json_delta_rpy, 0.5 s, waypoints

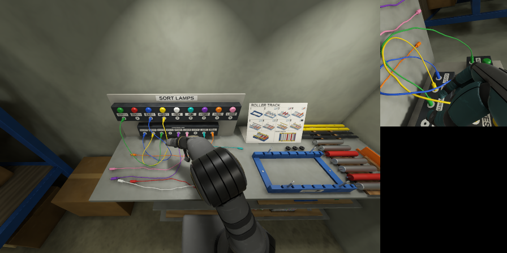R 507 261 175, 61 5 -79, 12 98 16, 12, tips 13 22 104, 13 57 105, 5 36 62. Base. Head 0 42. Camera 23 160 740, 75 0 -66, 0 -100 0

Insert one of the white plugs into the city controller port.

{"arm": {"position": {"x": -17.5, "y": 44.4, "z": 21.1}, "rotation": {"roll": 14.9, "pitch": 15.5, "yaw": -12.3}, "grip": 0.16, "thumb": {"thumb_x": -0.2, "thumb_y": 0.4, "thumb_z": -0.2}, "index": {"index_x": -0.1, "index_y": -0.3, "index_z": -0.3}, "middle": {"middle_x": -0.1, "middle_y": 0.1, "middle_z": 0.2}}, "base": {"forward": 0.1, "left": -0.1, "turn_left": 0.0}}
